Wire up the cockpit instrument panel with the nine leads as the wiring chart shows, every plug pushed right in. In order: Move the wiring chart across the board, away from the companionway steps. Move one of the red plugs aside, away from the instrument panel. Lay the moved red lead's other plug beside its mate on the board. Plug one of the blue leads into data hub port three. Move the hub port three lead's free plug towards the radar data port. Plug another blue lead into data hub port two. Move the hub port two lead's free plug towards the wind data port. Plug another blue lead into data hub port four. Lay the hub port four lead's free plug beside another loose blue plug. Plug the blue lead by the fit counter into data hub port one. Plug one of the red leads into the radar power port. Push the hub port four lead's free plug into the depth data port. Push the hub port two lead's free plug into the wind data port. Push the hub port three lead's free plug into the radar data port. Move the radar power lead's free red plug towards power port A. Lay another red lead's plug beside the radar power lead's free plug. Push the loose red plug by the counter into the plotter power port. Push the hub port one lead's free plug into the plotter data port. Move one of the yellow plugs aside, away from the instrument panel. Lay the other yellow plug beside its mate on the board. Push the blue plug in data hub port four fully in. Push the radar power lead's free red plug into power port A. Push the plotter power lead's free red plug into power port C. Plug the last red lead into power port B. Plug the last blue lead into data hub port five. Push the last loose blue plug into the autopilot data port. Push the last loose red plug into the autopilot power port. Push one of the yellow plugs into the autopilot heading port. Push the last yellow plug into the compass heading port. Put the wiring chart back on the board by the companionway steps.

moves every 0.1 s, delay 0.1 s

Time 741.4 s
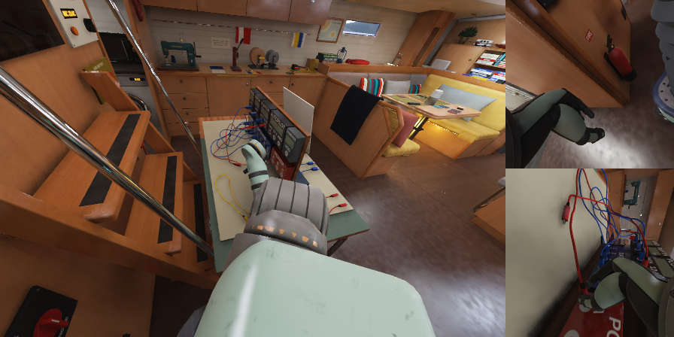C542 R527627407562575521467500594003t510527604i514547605m505537554e527624314 L452719155500600500588500453013t513479605i513443605m505463562e504613128 E428540

R505498501
R503499501
Rt501512497i501490497
Rt501514496i502488496
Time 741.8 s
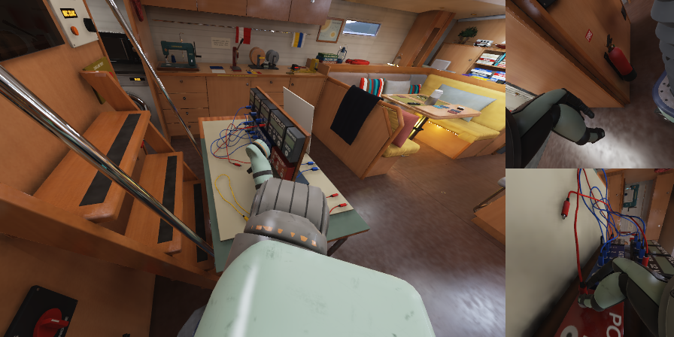C542 R529627408562575523465500594003t511527605i514547605m505537553e530624315 L452719155500600500588500453013t513479605i513443605m505463562e505613128 E428540

Rt501516495i502486494
Rt501517494i503484493
Rt501518493i503482492
Rt501519493
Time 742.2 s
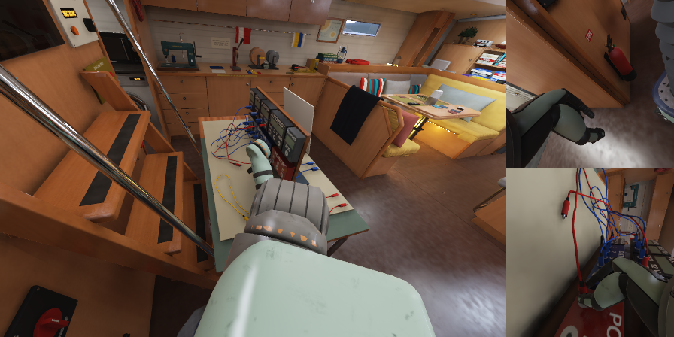C542 R530627408562575523466500594002t511528605i515547606m505537553e530624315 L452719155500600500588500453013t513479605i513443605m505463562e504613128 E428540

hold
hold
hold
hold
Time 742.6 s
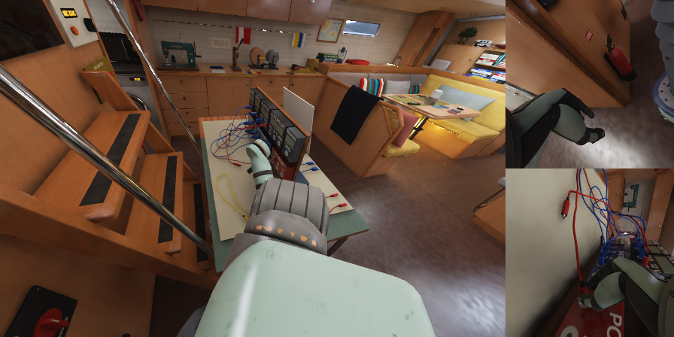C542 R530627408562575522466500594002t511528604i513547605m505537553e530624314 L452719155500600500588500453013t513479605i513443605m505463562e505613128 E428540

Rt502521492i504480491
R501499499t502523491i504479490
hold
R502499500
R503499500
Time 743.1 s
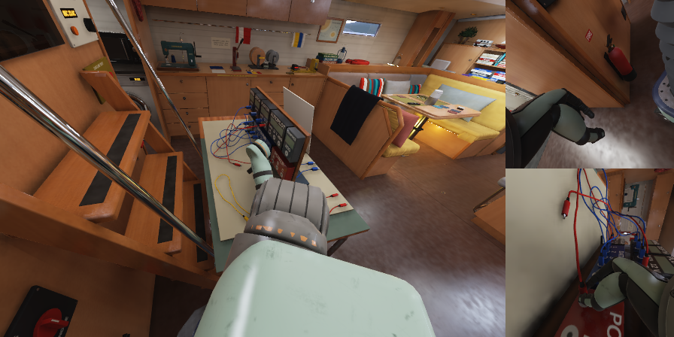C542 R530627408562575523466500594001t510528604i514547605m505537553e530624314 L452719155500600500588500453013t513478605i513443605m505463562e504613128 E428540

R504499500
R505499501
R506499501
hold
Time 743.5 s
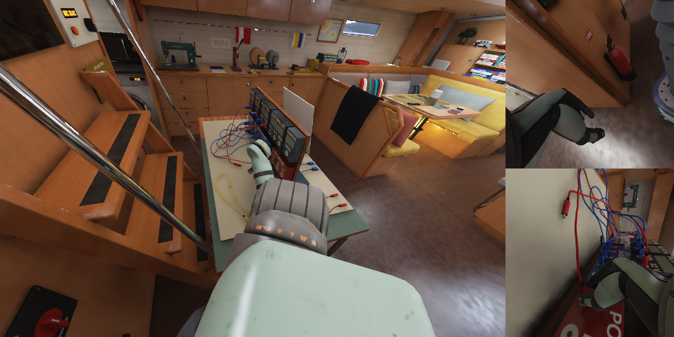C542 R530627408562575523465500594001t511528604i514547605m505537553e531624314 L452719155500600500588500453013t513479605i513443605m505463562e505613128 E428540

R505500501
hold
hold
hold
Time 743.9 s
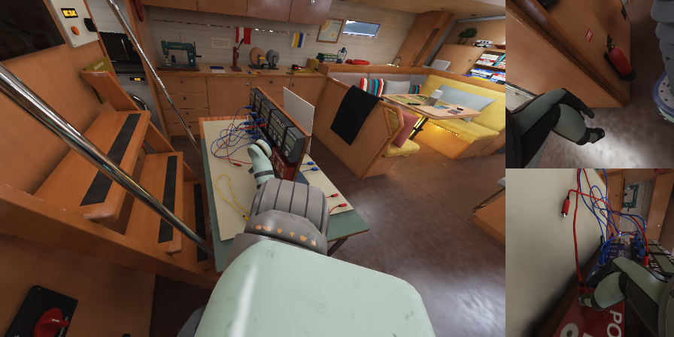C542 R531627408562575523465500594001t511529604i514547605m505537553e531624314 L452719156500600500588500453013t513479605i513443605m505463562e505613128 E428540

Rt504531485i506470482
R506500501t505537479i507465476
hold
R507500501i508465475
hold
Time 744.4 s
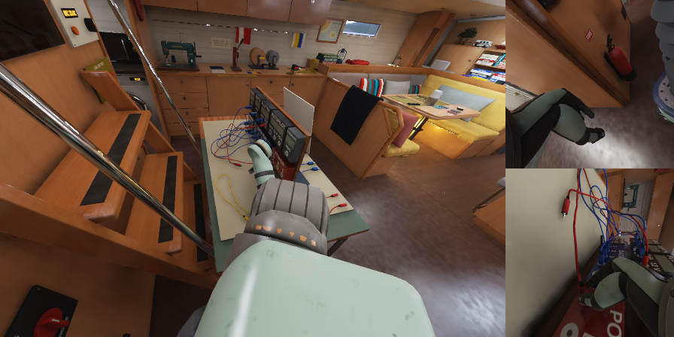C542 R531627408562575523465500594000t511529604i514547605m505537553e531624314 L452719156500600500588500453013t513479605i513443605m505463562e505613128 E428540

R506500502
hold
hold
hold
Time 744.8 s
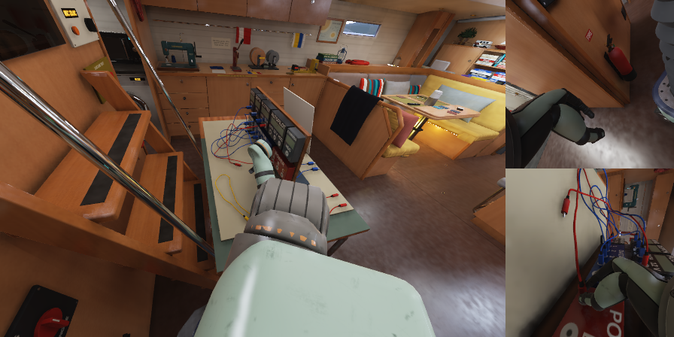C542 R531627408562575523465500594000t510529604i514547605m505537553e532624315 L452719156500600500588500453013t513479605i513443605m505463562e505613128 E428540

R506500502
hold
R506500503
hold
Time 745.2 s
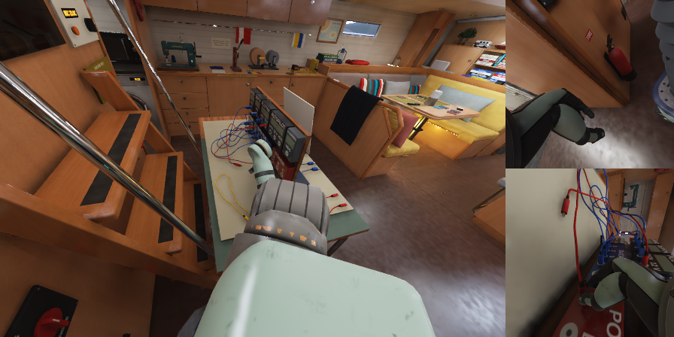C542 R531626408562575523465500594000t510529604i514547605m505537553e531624315 L452719156500600500588500453013t513479605i513443605m505463562e505613129 E428540

hold
R506501503
hold
hold
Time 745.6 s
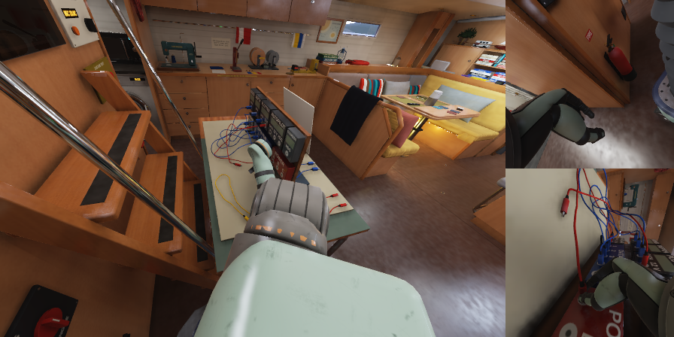C542 R531626409562575523465500594000t510529604i514547605m505537553e531623315 L452720156500600500589500453013t513479605i513443605m505463562e505613129 E428540

hold
R506501503500500500500
hold
R507501504
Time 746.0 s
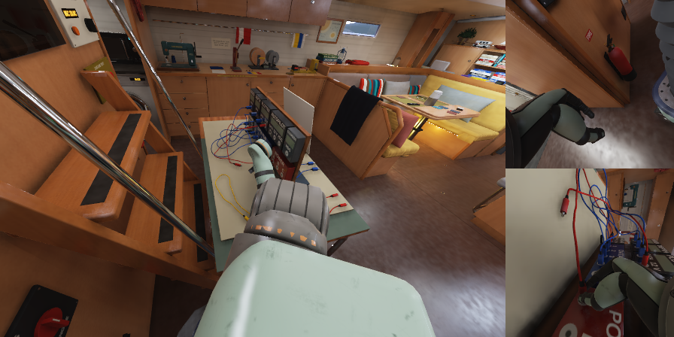C542 R531626409561576523466500594001t511529604i514547605m505537553e531623315 L452720156500600500589500453013t513479605i513443605m505463562e505613129 E428540

hold
hold
hold
R507502503
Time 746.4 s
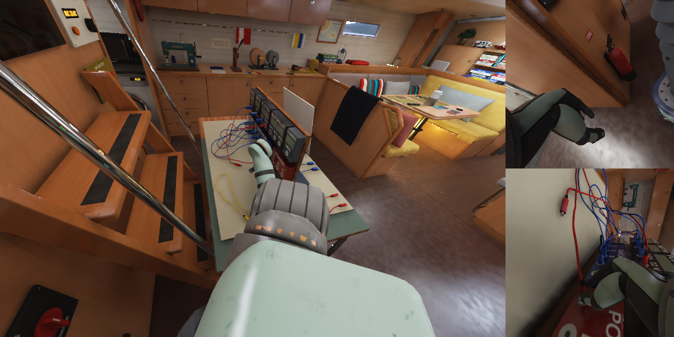C542 R531626409561576523466500594001t511529604i514546605m505537553e532623316 L452720156500600500589500453013t513479605i513443605m505463562e505613129 E428540

R508502503
R508502503
R507501503
hold
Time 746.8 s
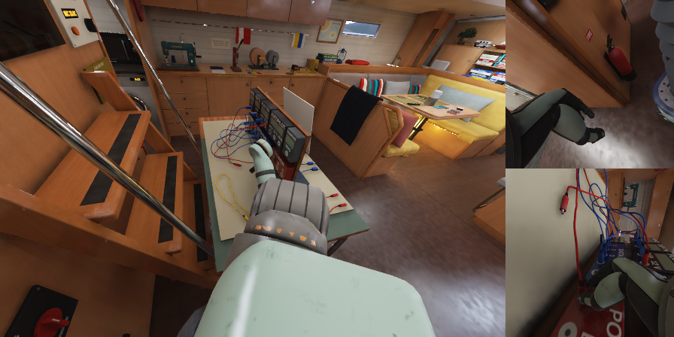C542 R532626409561576523466500594001t511529604i514547605m505537553e532623315 L452719156500600500589500453013t513479605i513443605m505463562e505613129 E428540

hold
R504502502
R502502501
hold
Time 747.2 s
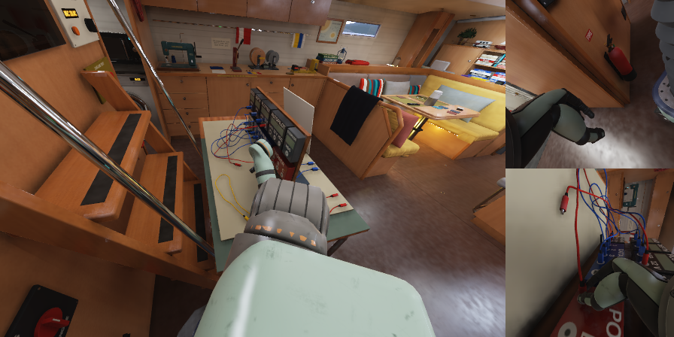C542 R532626409562575523466500594001t511529604i514547605m505537553e532623315 L452720156500600500588500453013t513479605i513443605m505463562e505613129 E428540

R503501502
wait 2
R502500501t502521492i504480491
R500498500t501500500i500499500
R498495499t500499500i500501500
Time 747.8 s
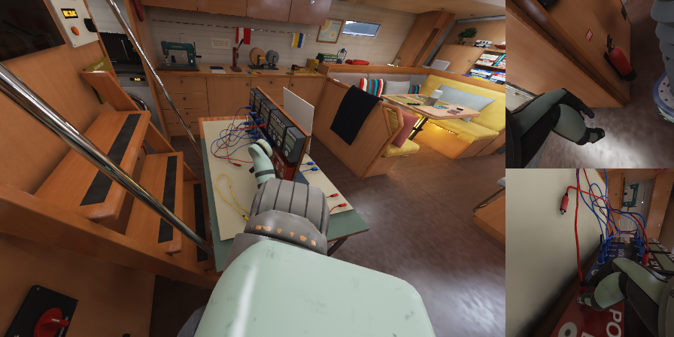C542 R532626409562575523466500594001t511529604i514547605m505537553e531623315 L452719156500600500588500453013t513479605i513443605m505463562e505613129 E428540

R494490497t500501500i500499500
R487482495t499501499i500499499
R479477492t500499500i500502500m500500501
R471475490500501499500t501493500i499508500m500500502
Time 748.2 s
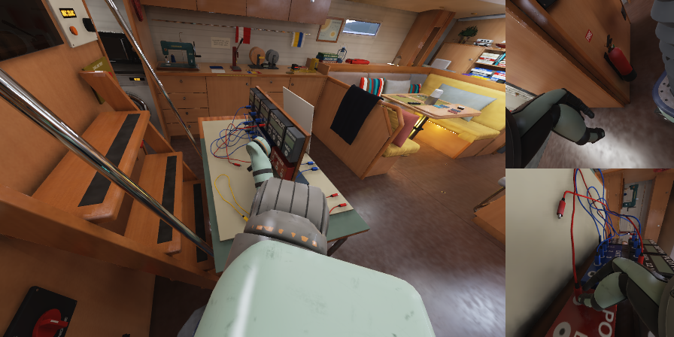C542 R528622407561576523465500594002t511528604i513547605m505537553e527623316 L451719155500600500588500453013t513479605i513443605m505463562e504613128 E428540

R465474489500502499500i499509500m500499506
R461473488500502499500m500500504
R462474488500502499500t501498500i500504500m500500502
R470479490m500500502
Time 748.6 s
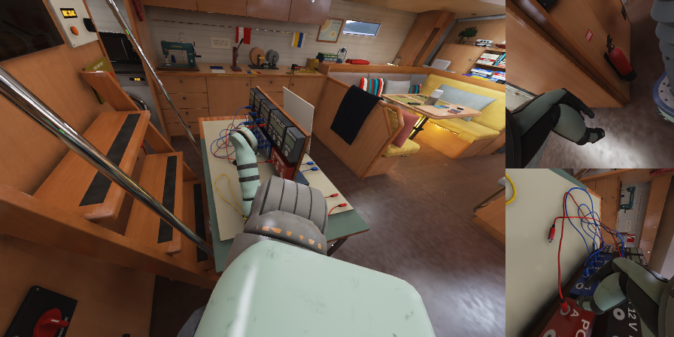C542 R514612403563575522467500594011t512522604i513555605m506537558e513623319 L452719155500600500588500453013t513478605i513443605m505463562e504613128 E428540

R480485493500501500500
R490492496500501500500
R497497499m500500502
hold
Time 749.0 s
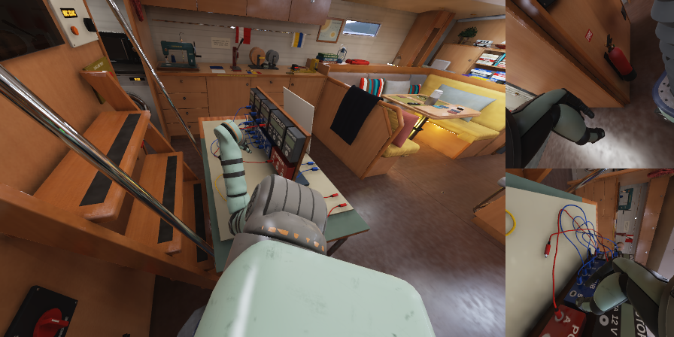C542 R504605400563575521469500595013t512521604i513557605m506537560e503621320 L452719155500600500588500453013t513479605i513443605m505463562e505613128 E428540

Rm500500502
R500499500500501500500t501501500
R498501502501504500500t501506499i501495499
R495504504501508500500t500502500i500498500
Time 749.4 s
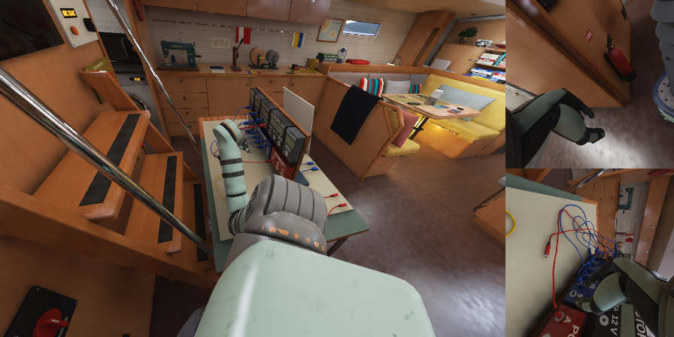C542 R504605400564575520470500595013t512521604i513557605m506536562e503621320 L452719155500600500588500453013t513479605i513443605m505463562e504613128 E428540

R491509508502513500500t500507499i500494499
R488512512503519501500t500498500i499501500e486492507
R485515515503523502500e480487511
R484517516504525502500
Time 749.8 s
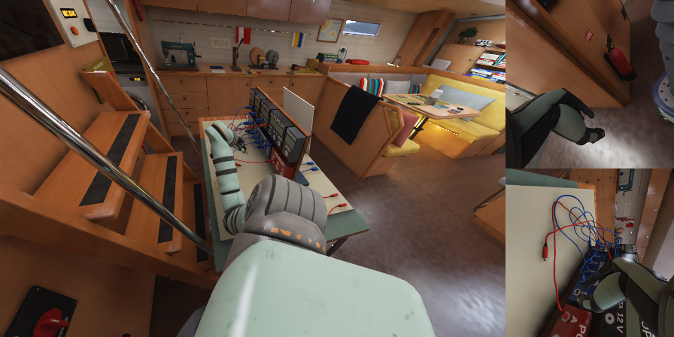C542 R501609403566574509489497599006t513526604i513553605m506536562e498618322 L452719155500600500588500453013t513479605i513443605m505463562e504613128 E428540

R484518513504523501500
R486519510503519501500
R489519505502514501500
R493518501502508501500
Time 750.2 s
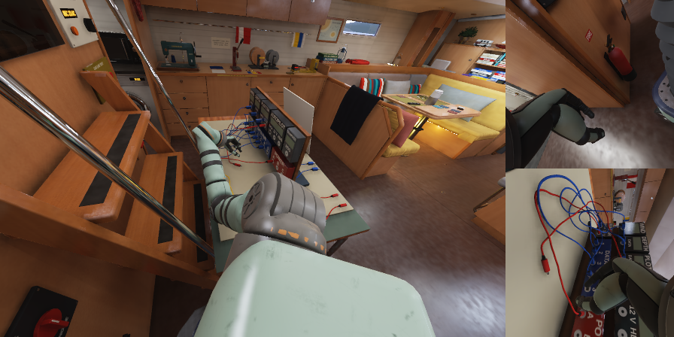C542 R494617408565576491521493598010t513523604i513555605m506537562e487611327 L452719155500600500588500453013t513479605i513443605m505463562e504613128 E428540

R496513499
R498508498
R500503498500500500500
R500500499
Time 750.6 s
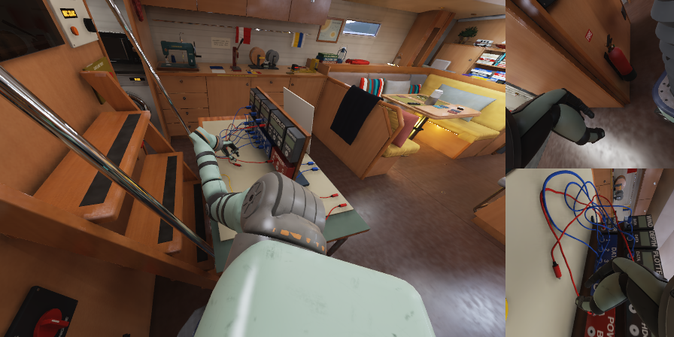C542 R491625409563576486531491595011t513523604i513555605m506537562e485610327 L452719155500600500588500453013t513479605i513443605m505463562e504613128 E428540

hold
hold
hold
R500505501
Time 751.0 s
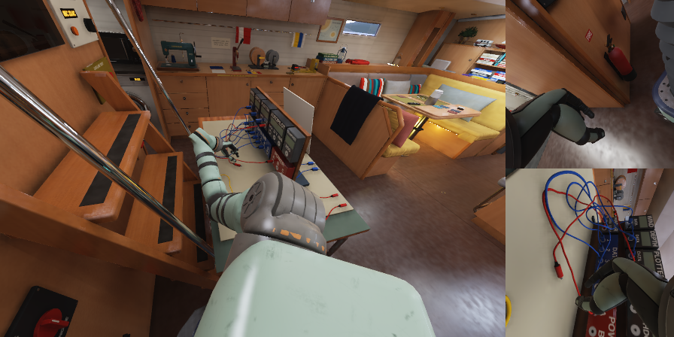C542 R491625409563576486531491595011t513523604i513555605m506537562e485610327 L452719155500600500588500453013t513478605i513443605m505463562e504613128 E428540

R498513503
R496519503
R496522503
R498521503
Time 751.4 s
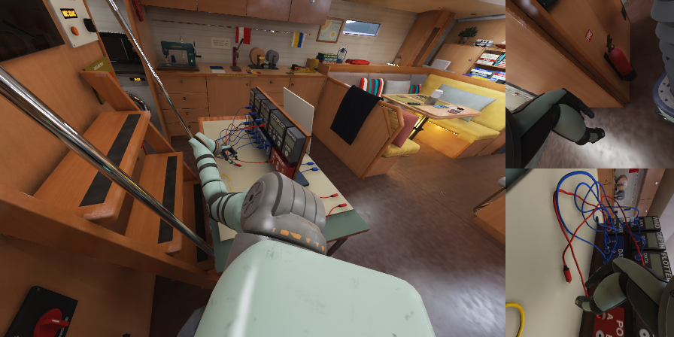C542 R490632410564576486532491594011t513523604i513555605m506537562e486610327 L452719155500600500588500453013t513479605i513443605m505463562e504613128 E428540

R501517503
R503510507
R504504511500499501500
R505500513
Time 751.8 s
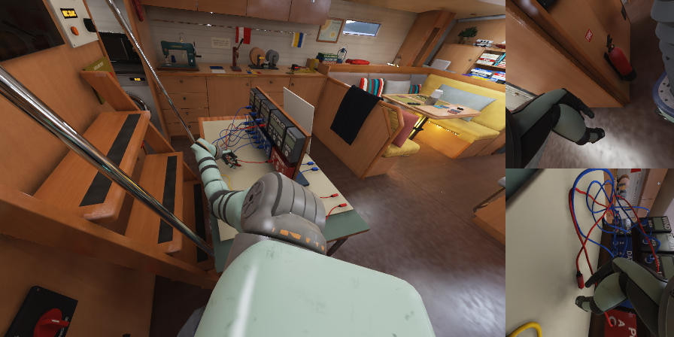C542 R490639413564576486531491595011t513523604i513555605m506537562e487609329 L452719155500600500588500453013t513479605i513443605m505463562e504613128 E428540

R505500513
R503504509
R501508504
R500508500
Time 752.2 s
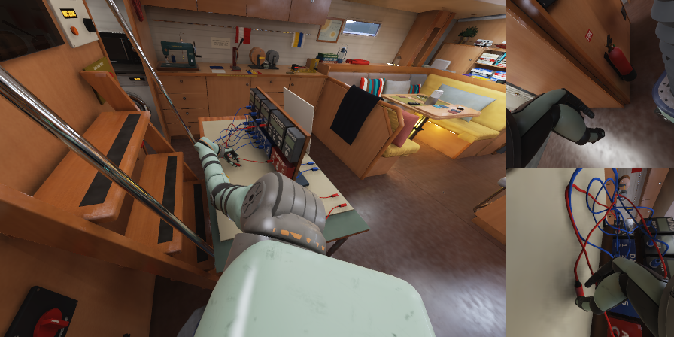C542 R492642417563576486531492595011t513523604i513555605m506537562e488606334 L452719155500600500588500453013t513479605i513443605m505463562e504613128 E428540

R500506499i500501501
hold
hold
R502502500t503499501
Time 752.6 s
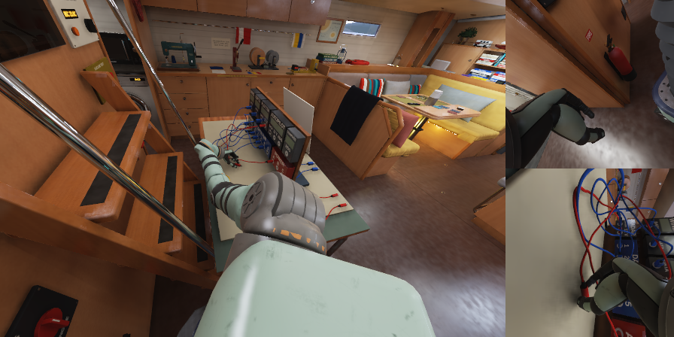C542 R491643418563576486531491595010t511524604i513556606m506537562e488606335 L452720156500600500588500453013t513479605i513443605m505463562e505613129 E428540

Rt502502501i500493500
Rt502503501
Ri501492500
Rt502504500i501492499
Rt503505500i501493499
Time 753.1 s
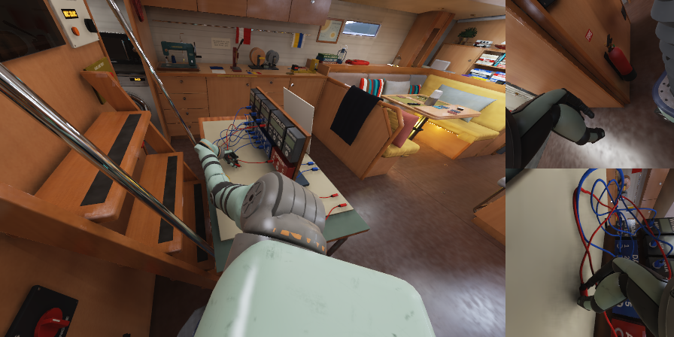C542 R491643418563576486531492595005t510525604i513549606m506537562e488605335 L452720156500600500589500453013t513479605i513443605m505463562e505613129 E428540

Rt503502500i501497499
Rt503506499i501493498
Rt503511497i502488496m500500498
Rt503514496i502486495m500500497
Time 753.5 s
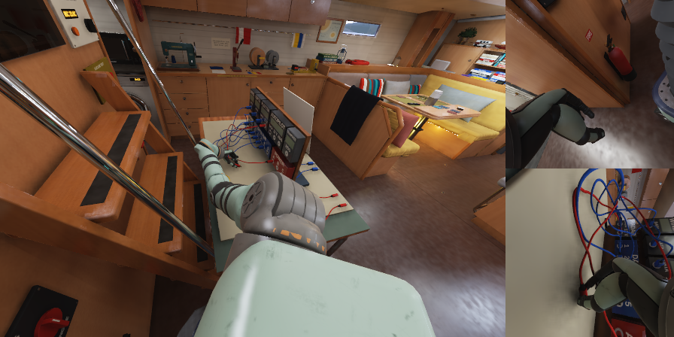C542 R491643418563576486531492595004t510525605i513547606m506537562e488605335 L452720156500600500589500453013t513479605i513443605m505463562e505613129 E428540

hold
Rm500500497
hold
Rm500500497
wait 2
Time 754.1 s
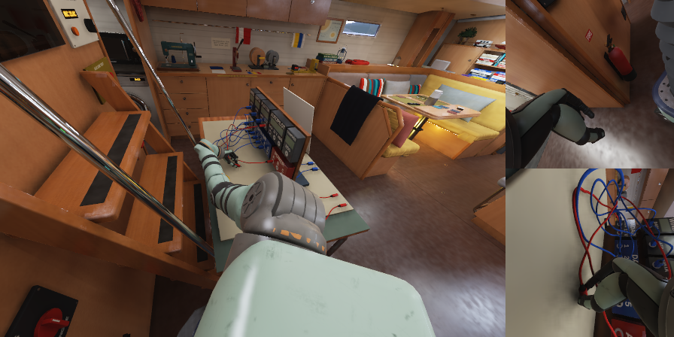C542 R491643418563576487531491595003t510526605i514546606m506537557e488606335 L452720156500600500588500453013t513479605i513443605m505463562e505613129 E428540

R502501499t504514496i503486495m500500498
R502499499m500500498
R502497497m500500498
R502495495t503514496i500486494m500501498
R503493491i499485494
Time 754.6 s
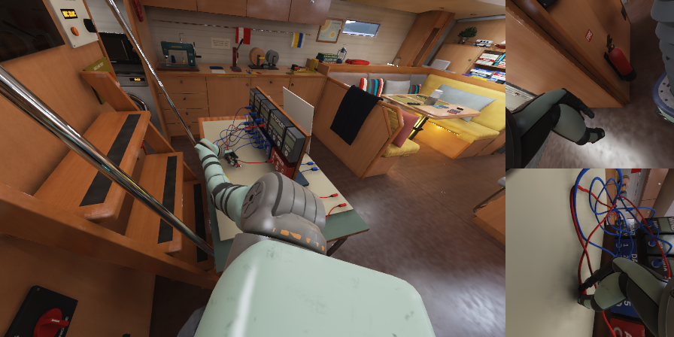C542 R491642417563576487531491595002t511527604i517546606m506537554e488606334 L452719156500600500588500453013t513479605i513443605m505463562e504613128 E428540

R505491487t503512497i499487495
R507490483500498500500t504514496i503486495
R510490481499496500500i503485494
R513490479498493499500e516520480
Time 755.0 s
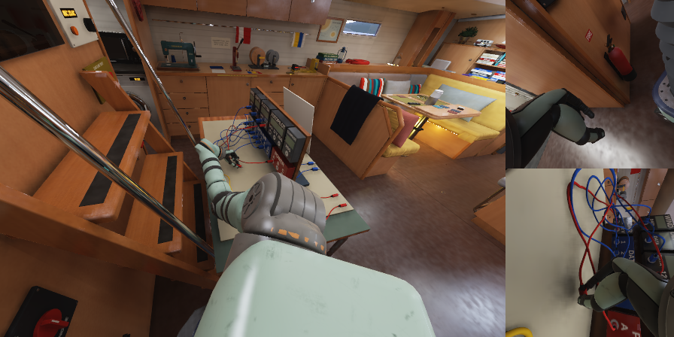C542 R493640413563577487530491595003t510526605i513546606m506538553e490612328 L452719155500600500588500453013t513479605i513443605m505463562e505613128 E428540

R515490478497490499500i501485494
R516491477496488499500
R516491477496488499500
R516490477497488499500
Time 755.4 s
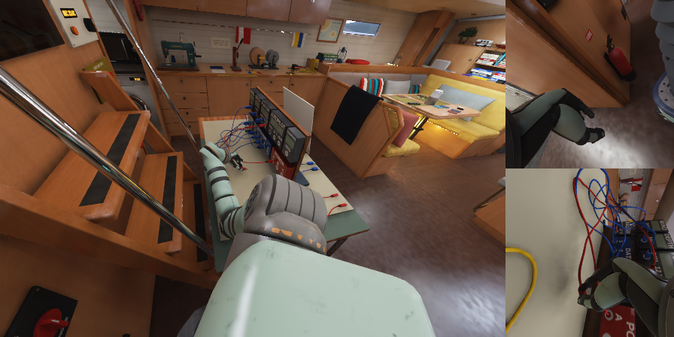C542 R499636403565576494515495599003t510526605i516545606m506538553e498621318 L452719155500600500588500453013t513479605i513443605m505463562e504613128 E428540

R517490478497488500500
R518491479497488500500
R519491479498488500500
R520491480499488500500
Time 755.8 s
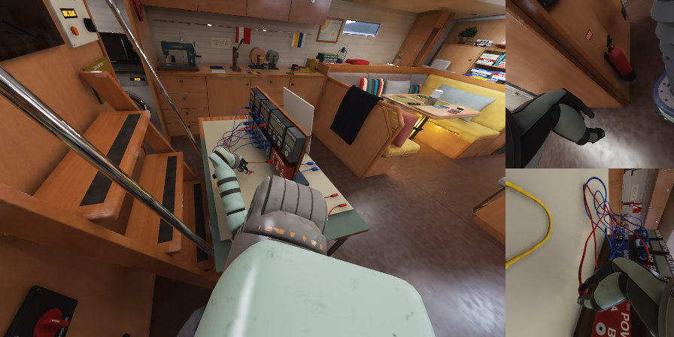C542 R507632393565576504496499600003t510526605i516546606m506538553e507626308 L452719155500600500588500453013t513479605i513443605m505463562e504613128 E428540

R520491481499488500500e530506481
R521491482499489500500
R520492484500490500500
R519494488500493500500
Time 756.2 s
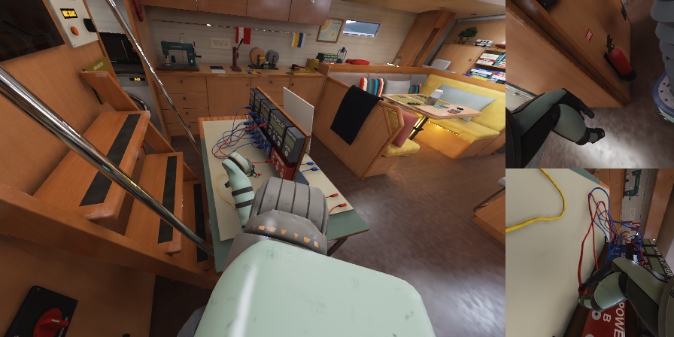C542 R515628385563576515477500597003t510526605i516545606m506538553e520629299 L452719155500600500588500453013t513478605i513443605m505463562e504613128 E428540

R519495493499495500500t503513497i499487495
R518497498t503509498i499491497
R517499501t503507498i500492497m500500501
R516499502i502491497
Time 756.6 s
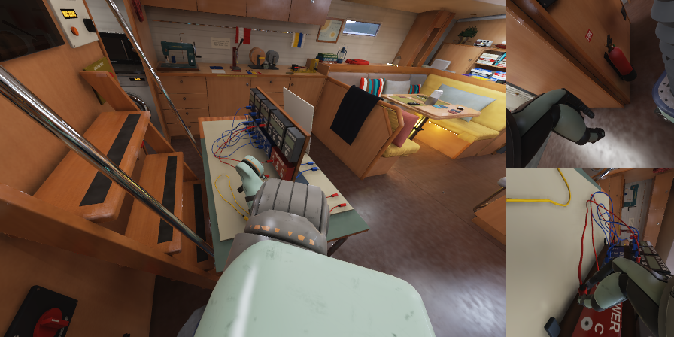C542 R523627382561577520469500595003t510526605i513546606m506538553e528629294 L451719156500600500588500453013t513479605i513443605m505463562e504613128 E428540

R514499501t501508498m500500502
R511498501
R507498501
R503499501
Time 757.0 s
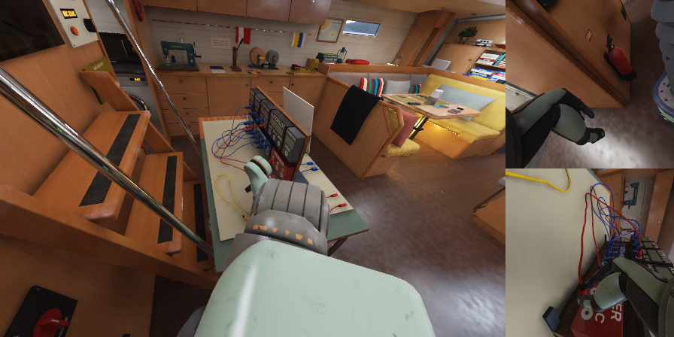C542 R530627382561577520469501595004t511525605i514546606m506538555e532628294 L451719155500600500588500453013t513479605i513443605m505463562e504613128 E428540

R501499500
hold
hold
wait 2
R501499501t500510498i501490497
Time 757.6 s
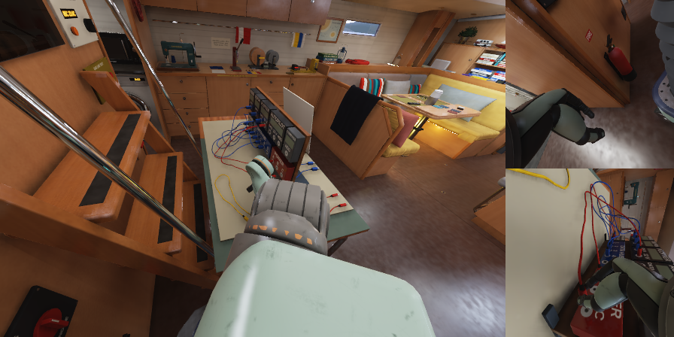C542 R531627382561576520469501595004t511525605i514546606m506538555e533628294 L451719155500600500588500453013t513479605i513443605m505463562e504613128 E428540

R504499502t500511497i501489496
R506498502m500500499
R507498503501501499500
R508499503i502489496m500500498
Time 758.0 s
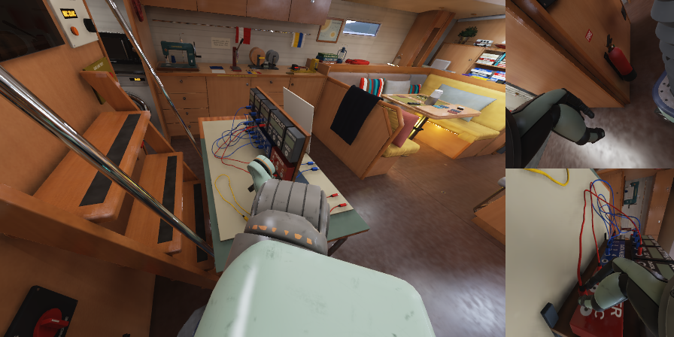C542 R532627383561577520469501595003t509526605i514546606m506538555e534628294 L452719155500600500588500453013t513479605i513443605m505463562e504613128 E428540

R507499503
R506499502
R505499501
R504499501
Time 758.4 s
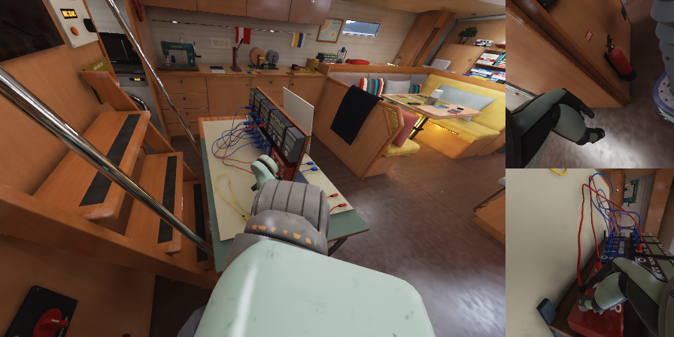C542 R535627384562576520470500595003t508526605i514545606m506538553e536628294 L451719155500600500588500453013t513479605i513443605m505463562e504613128 E428540

R504499501t502512496i501488495
Rt503514496i502486494
Rt502516495i502485494
Rt503519494i502484493
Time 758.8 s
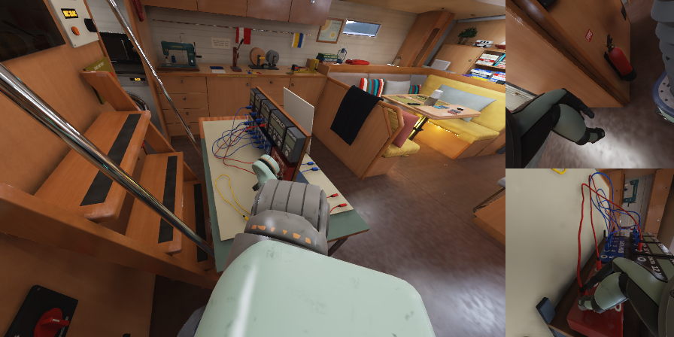C542 R536626385562576520470500595003t509525605i515544606m506538553e537627295 L452719156500600500588500453013t513479605i513443605m505463562e505613128 E428540

Rt504520494i500484493
Rt506520493i499483492
R502499501t508519494
Rt510520494i503483492
